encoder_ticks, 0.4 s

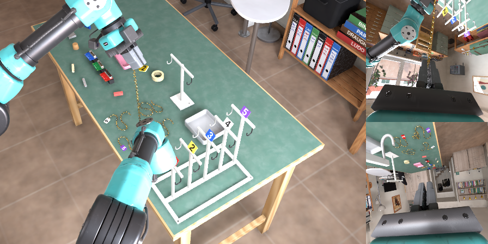R joints -25 33 95 45 25 -81, 628 68 1091, 35 74 -58, -90 43 0, 4. L joints -25 33 39 16 96 -56, 635 70 1413, 7 -64 -77, 99 11 0, 4. Camera 123 -528 2107, 49 42 -77, 67 -75 2
1767,2426,3131,2563,2337,1126,4,1763,2421,2490,2230,3135,1411,4

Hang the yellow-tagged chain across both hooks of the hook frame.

1833,2382,3148,2508,2393,1129,0,1786,2465,2445,2252,3151,1376,0
